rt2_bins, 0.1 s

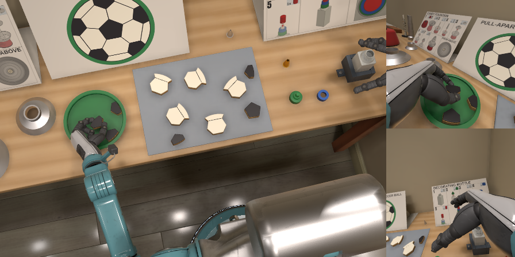R 437 -297 271, 36 72 -59, 92 -36 13, 96, tips 15 -12 123, 21 106 124, 4 106 125. L 498 381 59, 66 -44 -61, -55 -83 1, 11, tips 15 -29 125, 15 -66 125, 6 -44 67. Base. Camera 106 194 1352, 24 -5 -97, -22 -98 0

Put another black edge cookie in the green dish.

0 128 128 128 128 128 128 0 128 128 128 128 128 128 128 128 128 132 136 128 128 128 143 255 128 128 128 128 128 128 128 128 128 128 128 128
